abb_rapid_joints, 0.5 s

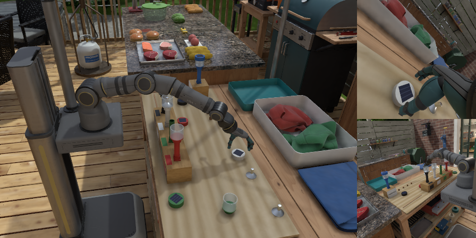R joints 16 68 -17 46 32 33 -23, 675 -229 64, 0 0 -100, 96 -27 0, 73, tips 12 -3 104, 20 82 105, 5 82 105. Torso joints 532. Base. Camera 220 -1162 872, 16 82 -55, 98 -19 0
MoveAbsJ [15.7,68.3,-17.0,45.8,31.8,32.5,-23.2], vmax, fine, tool0;
g_MoveTo 73.2;
Set_thumb [12.4,-3.4,104.4];
Set_index [19.9,82.4,105.3];
Set_middle [5.2,82.3,104.9];
Set_torso [532.2];
Set_base [0.0,0.0,0.0];

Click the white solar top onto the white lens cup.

MoveAbsJ [15.8,68.3,-16.6,46.4,32.0,31.7,-23.7], vmax, fine, tool0;
g_MoveTo 73.3;
Set_thumb [12.4,-4.0,104.7];
Set_index [20.0,83.0,105.2];
Set_middle [5.2,82.4,104.9];
Set_base [0.1,-0.1,0.0];
